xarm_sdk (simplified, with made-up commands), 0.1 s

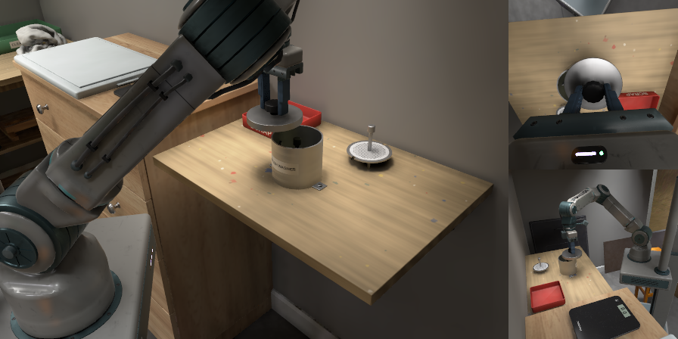R 436 302 159, 0 0 -100, -60 80 0, 38. Base. Camera 316 -531 525, 7 85 -52, 99 -12 -5
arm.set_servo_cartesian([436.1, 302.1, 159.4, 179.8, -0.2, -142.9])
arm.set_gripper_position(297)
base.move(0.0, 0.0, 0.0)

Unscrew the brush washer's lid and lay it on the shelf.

arm.set_servo_cartesian([387.7, 323.8, 153.8, 179.8, -0.4, -165.7])
arm.set_gripper_position(0)
